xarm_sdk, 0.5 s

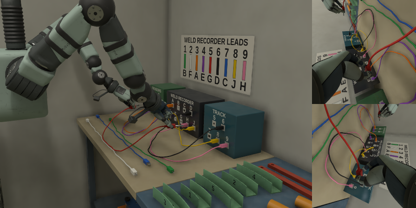R 526 -248 142, 59 -27 -76, 41 91 0, 5, tips 14 25 104, 13 47 106, 6 38 54, -8 36 48. L 522 121 126, 59 28 -76, -43 90 0, 3, tips 12 -28 104, 13 -50 106, 5 -38 53, -8 -36 48. Base. Camera 35 -1123 466, 43 87 -24, 90 -44 0
right.set_servo_cartesian([525.5, -247.7, 141.8, -179.9, 40.5, 155.9])
right.set_gripper_position(50)
right.move_thumb(13.7, 25.2, 104.4)
right.move_index(13.5, 47.4, 105.6)
right.move_middle(5.6, 37.7, 53.6)
right.move_ring(-8.3, 36.0, 47.6)
left.set_servo_cartesian([521.7, 121.4, 125.8, -180.0, 40.4, -154.8])
left.set_gripper_position(37)
left.move_thumb(12.4, -27.5, 104.5)
left.move_index(13.1, -49.5, 105.8)
left.move_middle(5.4, -37.7, 53.3)
left.move_ring(-8.4, -36.3, 47.5)
base.move(0.0, 0.0, 0.0)

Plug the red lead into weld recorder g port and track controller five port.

right.set_servo_cartesian([551.0, -223.4, 156.6, -180.0, 39.9, 175.3])
right.set_gripper_position(0)
right.move_thumb(14.7, 32.7, 102.3)
right.move_index(14.7, 39.7, 103.0)
right.move_middle(5.5, 37.7, 53.4)
right.move_ring(-8.3, 36.0, 47.9)
left.set_servo_cartesian([548.6, 56.0, 135.5, -180.3, 40.4, -175.2])
left.set_gripper_position(0)
left.move_thumb(13.5, -35.5, 102.6)
left.move_index(14.3, -42.1, 103.6)
left.move_middle(5.4, -37.7, 54.3)
left.move_ring(-8.4, -36.1, 47.7)
base.move(-0.1, 0.0, 0.0)
